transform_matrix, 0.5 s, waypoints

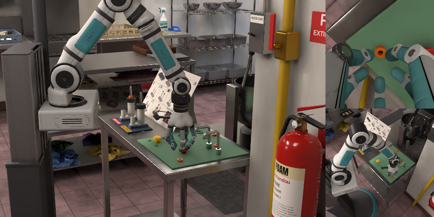R 497 -4 78, -1 0 -100, 93 37 -1, 37, tips 0 -27 146, 25 -8 147, 15 21 147, -16 22 146, -25 -8 147. Base. Camera 297 -1760 756, 7 96 -28, 100 -7 0
matrix: -0.369 0.929 -0.007 0.497 0.929 0.369 0.001 -0.004 0.004 -0.006 -1.000 0.078; gripper: 0.037; thumb: 0.000 -0.027 0.146; index: 0.025 -0.008 0.147; middle: 0.015 0.021 0.147; ring: -0.016 0.022 0.146; little: -0.025 -0.008 0.147
base: 0.000 0.000 0.000

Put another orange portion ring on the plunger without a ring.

matrix: -0.368 0.930 -0.001 0.498 0.930 0.368 0.002 -0.002 0.002 -0.001 -1.000 0.028; thumb: 0.000 -0.026 0.147; ring: -0.015 0.021 0.147
